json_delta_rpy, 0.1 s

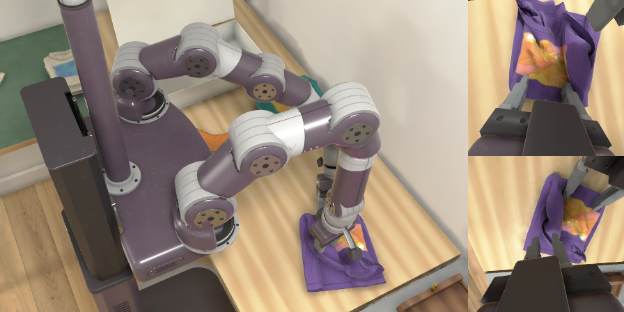R 347 -231 95, 1 14 -99, 99 12 3, 27. L 439 -152 27, -19 -50 -84, -94 35 0, 69. Base. Camera -164 -778 1313, 28 57 -78, 90 -44 0

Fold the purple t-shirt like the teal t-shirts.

{"right": {"position": {"x": 0.5, "y": -3.3, "z": -1.7}, "rotation": {"roll": -1.2, "pitch": -0.1, "yaw": 3.2}, "grip": 0.34}}
